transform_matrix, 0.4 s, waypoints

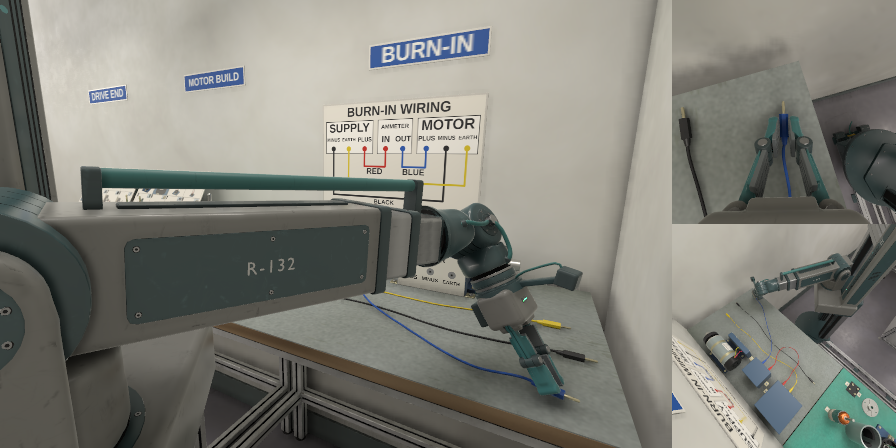R 603 128 32, 33 -45 -83, -81 -59 0, 11. Base. Camera 238 -257 337, 17 97 -19, 99 -17 0
matrix: 0.489 -0.808 0.330 0.603 -0.669 -0.590 -0.452 0.128 0.560 0.000 -0.829 0.032; gripper: 0.011
base: 0.000 0.000 0.000

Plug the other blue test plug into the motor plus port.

matrix: 0.488 -0.808 0.330 0.603 -0.669 -0.589 -0.453 0.128 0.560 0.001 -0.828 0.055; gripper: 0.000
